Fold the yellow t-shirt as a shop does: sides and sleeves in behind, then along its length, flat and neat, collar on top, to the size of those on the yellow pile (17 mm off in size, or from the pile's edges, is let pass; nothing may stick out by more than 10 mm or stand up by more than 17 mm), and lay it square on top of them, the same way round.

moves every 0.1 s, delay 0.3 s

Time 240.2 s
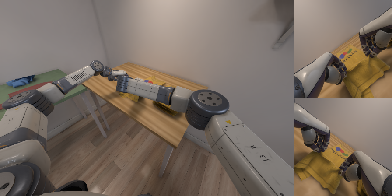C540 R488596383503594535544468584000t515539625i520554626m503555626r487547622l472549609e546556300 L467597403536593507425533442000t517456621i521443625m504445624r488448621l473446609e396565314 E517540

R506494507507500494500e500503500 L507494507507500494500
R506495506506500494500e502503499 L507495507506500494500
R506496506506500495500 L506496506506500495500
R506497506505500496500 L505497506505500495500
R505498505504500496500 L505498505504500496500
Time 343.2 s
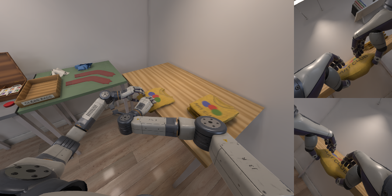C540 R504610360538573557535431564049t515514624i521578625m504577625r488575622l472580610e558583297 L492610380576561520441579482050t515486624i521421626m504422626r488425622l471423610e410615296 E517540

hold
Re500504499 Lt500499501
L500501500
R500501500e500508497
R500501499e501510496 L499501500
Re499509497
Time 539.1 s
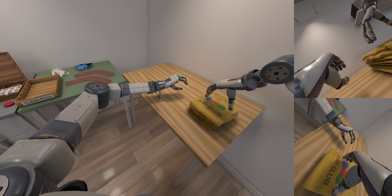C540 R590580339508600500454504588096t515487623i521604625m504606625r487606621l472604603e636550248 L564592388585549517452587490030t515476624i521430626m504431625r487430622l472428609e449568334 E517540

R513487522498501498500i500502499e488488519
R512488521498500498500
R512490520498500499500
R511492518498501499500
R509493516499501499500
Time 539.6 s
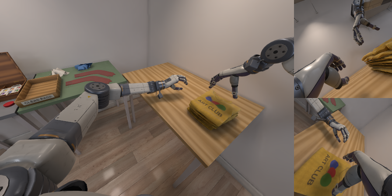C540 R597572350510599494455510589096t515487623i521603625m504607625r487607622l472604602e630545258 L564592388585549517452587490030t515476624i521430626m504431625r487430622l472428609e449568334 E517540

R507495512499500499500
R504498507
R501499503500500499500
R500500500
hold
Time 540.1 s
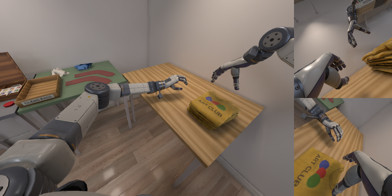C540 R603568358512599491456513589096t515487623i521601626m504607625r487607622l472604602e624542267 L564592388585549517452587490030t515476624i521430626m504431625r487430622l472428609e449568334 E517540

hold
hold
R498497497501501501500 L498496500500499502500t500512500i500488499m500488500r500488500l500488500
R496494493501503501500 L495491499499498503500t500524500i500477499m500479500r500478500l500480499
R494490489502504501500 L492487497499497504500t500532500i500468499m500470501r501473501l500475495
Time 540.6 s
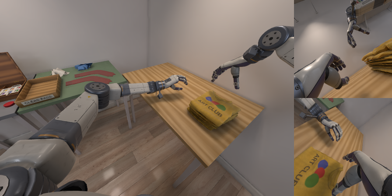C540 R603568359513599491456514589096t515487623i521601626m504607625r487607622l472604602e624542267 L564592388585549517452587490030t515476624i521430626m504431625r487430622l472428609e449568334 E517540

R492488487503505501500 L491486497499497505500t500525499i500476499m500476500r500478500l500483494
R491487485503505502500 L490483497499496506500m500484499l500488494
R491486484503506502500 L488482496498496507500i500497499r500492499l500494497
R489486481503506502500e509493483 L486481496498495507500l500498499
R488485480503507502500 L484481495498495507500t500501500l500499500
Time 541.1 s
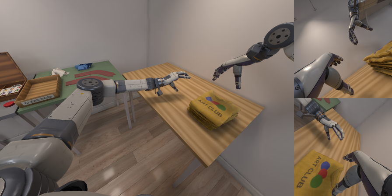C540 R600563355510599494462510592096t515487623i521601626m504607625r487607622l472604602e626541263 L561587388581555520446583487096t515509624i521396625m504398626r488399622l472401605e443564334 E517540

R488486478503507502500 L483480495497495507500
R487487477504507503500 L482479495496494507500
R487488475504507503500 L481479494496494507500
R486488474504508502500 L480479493497494508500
R486488474504508502500 L479479493497494507500
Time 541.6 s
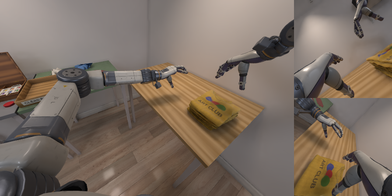C540 R594556344506600499473503596096t515487623i521601626m504607625r487607622l472604602e631538254 L552577386571566524438575478096t515512623i521395625m504394625r488394622l472396603e433552333 E517540

R486488474504507502500 L479480494496493507500
R486489474504507502500e505494483 L479481494496493507500
R486490474504507502500e504493483 L479481493497494507500
R487492474504507502500 L479482493497494507500
R488493475503507501500 L479484493497494506500
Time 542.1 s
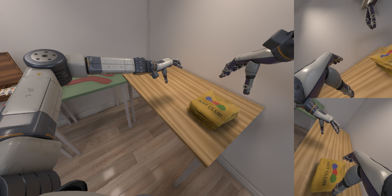C540 R586550331503600506486494599096t515487623i521601626m504607625r487607622l472604602e635537245 L541567382559576528432565465096t515512623i521395625m504394625r488394622l472397603e423535328 E517540

R488493476503506501500 L481486493497495506500
R488494478503505501500 L481488494498495505500
R490495480503505501500 L483488494498495504500
R491496482503505501500 L484491495498496504500
R492498485502504501500 L487491496499496504500e507472479
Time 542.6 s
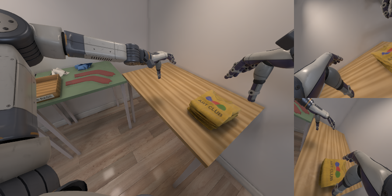C540 R579545318501599513499487599096t515487623i521602626m504607625r487607622l472604602e637535237 L529558379547583529430555455096t515512623i521395625m504394625r488394622l472397603e421513316 E517540

R495499488 L490493496499497503500e503482485
R497499494500501500500 L494498498e501491492
Le501496497
hold
hold
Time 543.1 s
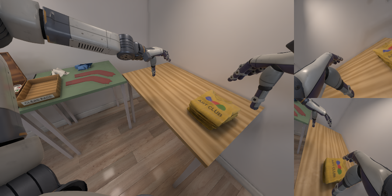C540 R575544310501598518506482598096t515487623i521602626m504607625r487607622l472604602e637533234 L522554377540586530430550449096t515512623i521395625m504394625r488394622l472397603e421499306 E517540

hold
hold
hold
L500500500
hold
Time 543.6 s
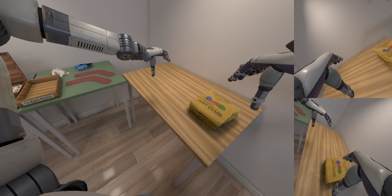C540 R575544310501598517506483598096t515487623i521602625m504607625r487607622l472604602e637533234 L521554377540587530430550449096t515512623i521395625m504394625r488394622l472397603e422498305 E517540

hold
hold
hold
hold
hold
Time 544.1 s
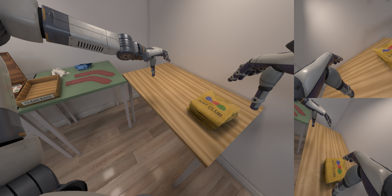C540 R575544310501598517506483598096t515487623i521602625m504607625r487607622l472604602e637533234 L522554377540587530430550449096t515512623i521395625m504394625r488394622l472397603e422498305 E517540

hold
hold
hold
hold
hold
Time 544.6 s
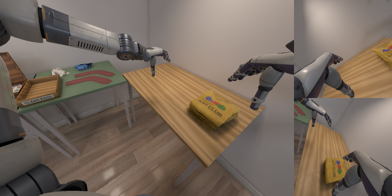C540 R575544310501598517506483598096t515487623i521602625m504607625r487607622l472604602e637533234 L522554377540587530430550449096t515512623i521395625m504394625r488394622l472397603e422498305 E517540

done
